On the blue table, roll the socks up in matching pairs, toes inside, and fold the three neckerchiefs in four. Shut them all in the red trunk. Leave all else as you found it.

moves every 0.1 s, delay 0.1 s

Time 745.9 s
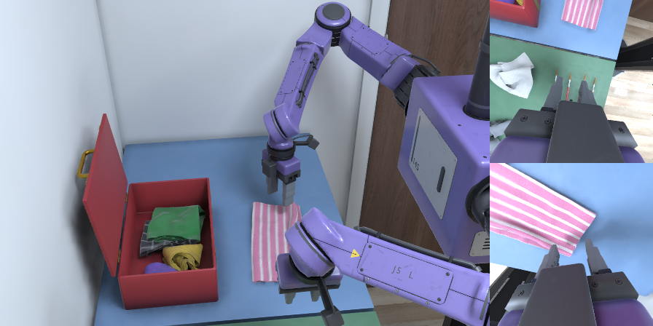C535 R520713517500600499449501586052e556623585 L522678407496593538600500510034e596624345

R497501503500524500500
R497501503500524500497
R497500503500524500500
R497501503500524500500e500496498
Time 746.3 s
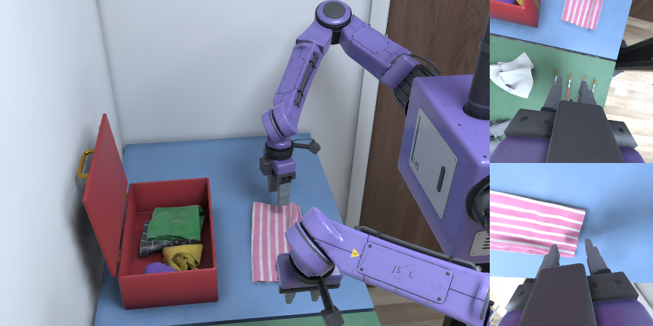C535 R519713518500600499470501595049e556621585 L522678407496593538600500510034e596624345

R496501503500524500500
R496501503500523500500
R497500502500517500500
hold
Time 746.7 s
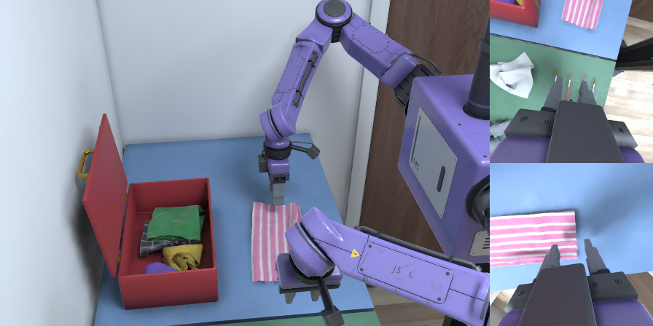C535 R518713519500600499499501600049e556619584 L522678407496593538600500510034e596624345

hold
hold
hold
R500508500499500500500
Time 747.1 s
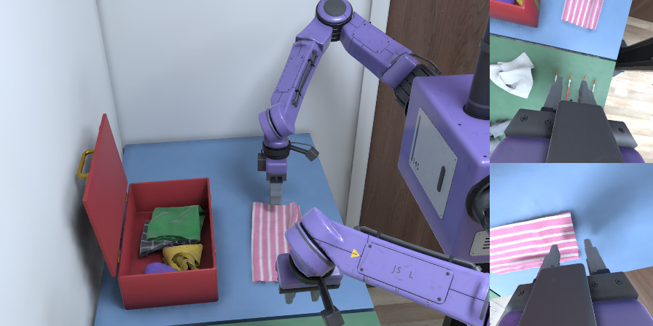C535 R517713519500600499504501600049e556619584 L522678407496593538600500510034e596624345

R499515501497500500500e498511503
R498522501496500500500e497516505
R497523501496500501500e498515506
R498519501e497512503
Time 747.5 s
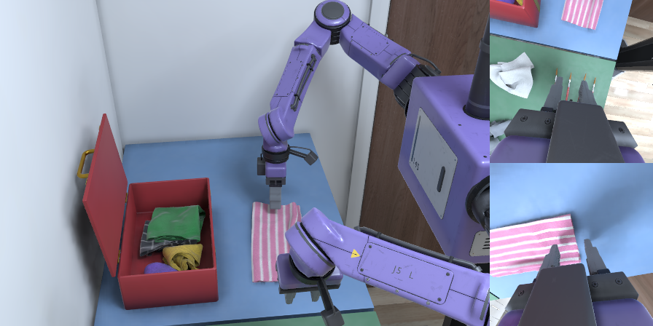C535 R517719519500600496504504600049e555623585 L522678407496593538600500510034e596624345

R499513500
R500508500499500500500
R500506500
R500504500
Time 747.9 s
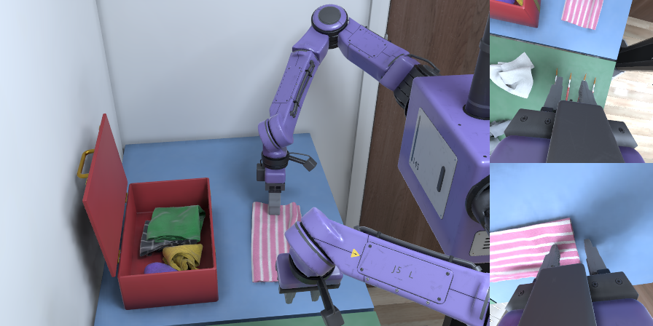C535 R517722519500600494504506600049e554625585 L522678407496593538600500510034e596624345

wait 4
R500502500
hold
R500502500500500500493
R500502499
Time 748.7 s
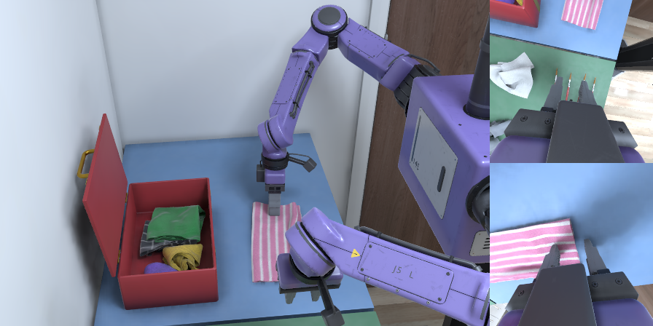C535 R517723520500600495504505600049e554625584 L522678407496593538600500510034e596624345

R500501497499500500493
R500501496
R500501495498500500494
R500501494
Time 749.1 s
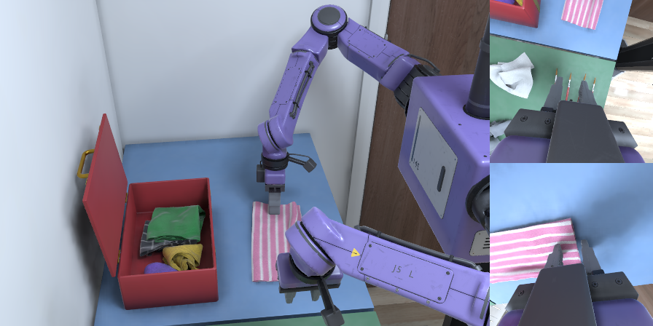C535 R517723519500600495504505600033e554625584 L522678407496593538600500510034e596624345

R500501494499500500493
R500501494499500500500
R499501494499500500492
R499501494
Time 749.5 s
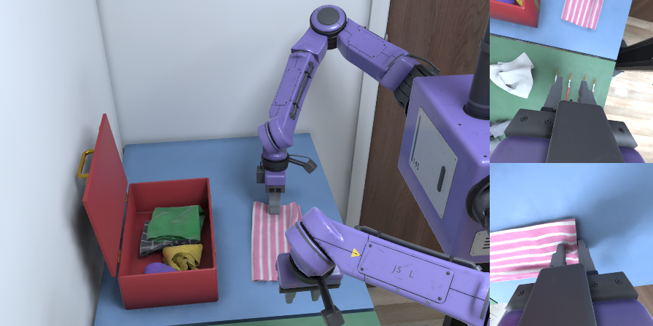C535 R517723517500600494505506600018e553625583 L522678407496593538600500510034e596624345

R500501495499500500495
R500501495
R500502496499500500495
R500502495
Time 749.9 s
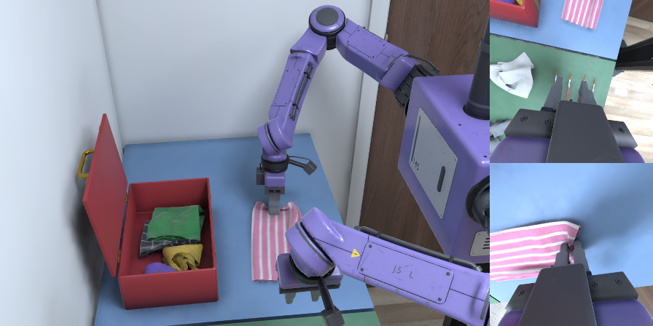C535 R516723516500600493505507600008e552625582 L522678407496593538600500510034e596624345

R500502496
hold
hold
hold
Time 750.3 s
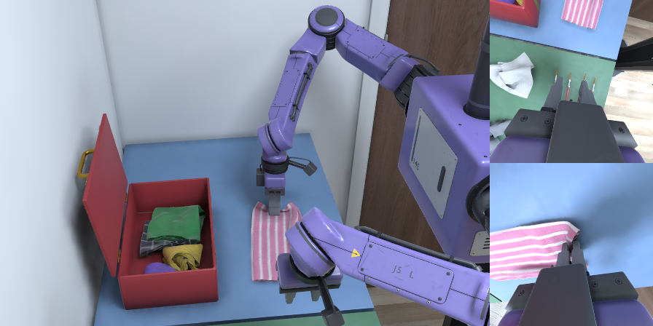C535 R516723515499600492504508600008e552624582 L522678407496593538600500510034e596624345

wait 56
R500500499
R501490497502500500500
R501478494504500500500
R500468491506500500495
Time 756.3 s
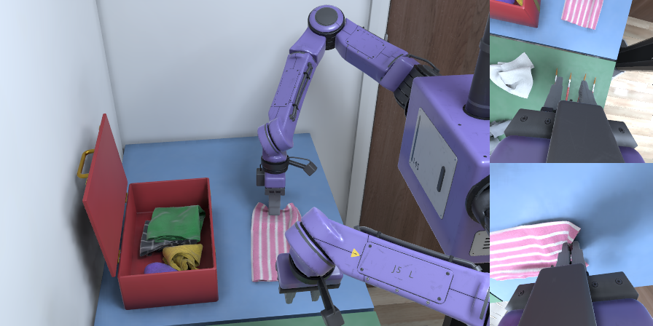C535 R516720514500600494505506600007e552623581 L521678407496593538600500510034e596624345

R500463490507499500500e500477486
R500461487506499499500e500478485
R500461484504498499500e500480485
R500461481503498499500e500479484
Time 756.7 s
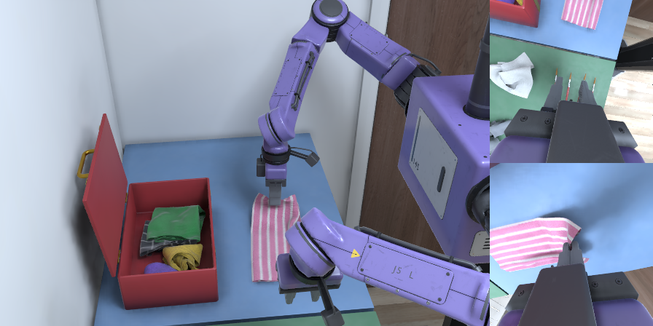C535 R516710511500600500504500600004e552617577 L522678407496593538600500510034e596624345

R499461480503498500500e501480484
R499461479503498500500
R499461479502498500500
R500460479502497500500
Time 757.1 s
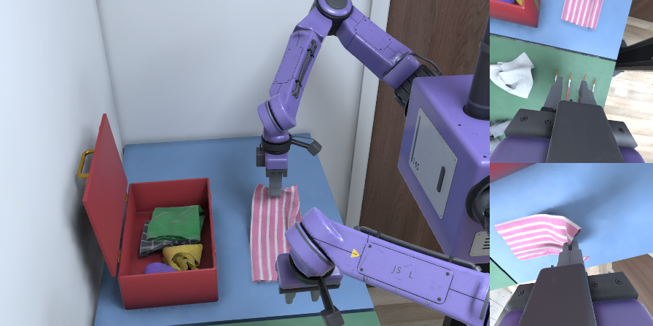C535 R516696504500600503501497600004e552609571 L522678407496593538600500510034e596624345

R500461480502497500500
R499461482e503484485
R497461485501498500500
R495461486500498500500
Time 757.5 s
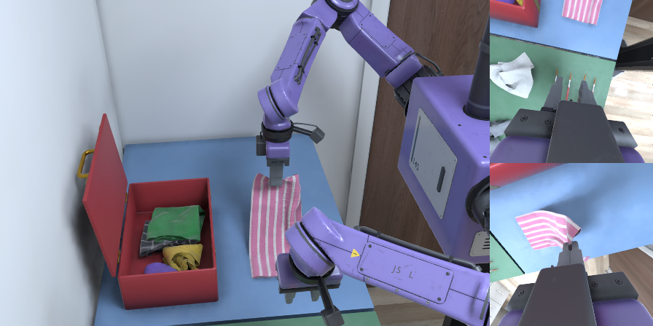C535 R516683498500600505498495600004e553603566 L522678407496593538600500510034e596624345

R495461488500497500500
R495461488
R495461488500497500500e505489488
R495461487e504490488
